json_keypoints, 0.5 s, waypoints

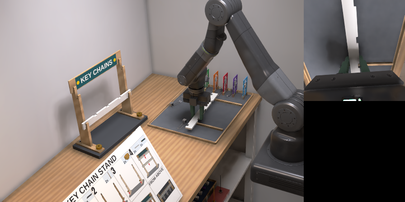R 506 -136 31, 0 0 -100, -100 -5 0, 29. Base. Camera -242 1352 1107, 47 -72 -51, -86 -51 -8
{"arm": {"points": [505.8, -136.8, 151.4, 530.0, -135.1, 31.4, 481.3, -137.6, 31.5]}, "base": [0.0, 0.0, 0.000]}

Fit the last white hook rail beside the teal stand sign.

{"arm": {"points": [507.7, -124.3, 194.1, 544.1, -117.9, 78.3, 508.1, -131.1, 72.8]}}
